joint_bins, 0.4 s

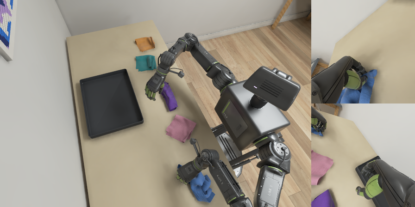R joints 116 78 -92 119 99 -72 14, 411 -283 952, -1 1 -100, 87 49 -1, 40, tips 15 19 124, 21 74 125, 4 74 125, -12 74 122, -27 76 110. L joints 101 42 -107 133 54 -84 104, 410 130 797, -1 -1 -100, -99 -14 2, 0, tips 16 -43 122, 21 -57 125, 4 -58 125, -13 -53 122, -28 -55 109. Torso joints 257. Base. Camera 619 275 1835, -18 -49 -85, -94 33 0

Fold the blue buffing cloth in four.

128 124 130 122 138 128 133 88 128 131 128 128 127 128 128 127 128 128 127 128 128 128 128 141 129 133 131 138 126 123 0 128 128 128 128 129 128 128 129 128 128 129 128 128 129 128 129 128 128 128
